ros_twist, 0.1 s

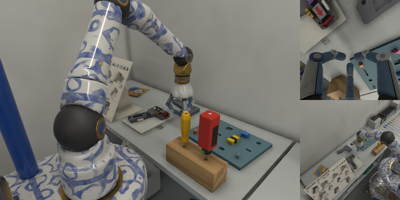R 518 106 869, 0 2 -100, 45 -89 -1, 23, tips 0 -20 133, 17 9 133, -17 10 133. Base. Camera -70 -424 1303, 57 71 -42, 77 -64 -5

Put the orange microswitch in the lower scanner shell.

twist: {linear: {x: 0.003, y: -0.206, z: -0.027}, angular: {x: -0.02, y: 0.00, z: -0.09}}
gripper: {position: 0.023}
thumb: {thumb_x: 0.000, thumb_y: 0.000, thumb_z: 0.000}
index: {index_x: 0.000, index_y: 0.000, index_z: 0.000}
middle: {middle_x: 0.000, middle_y: 0.000, middle_z: 0.000}
cmd_vel: {linear: {x: 0.000, y: 0.000}, angular: {z: 0.00}}
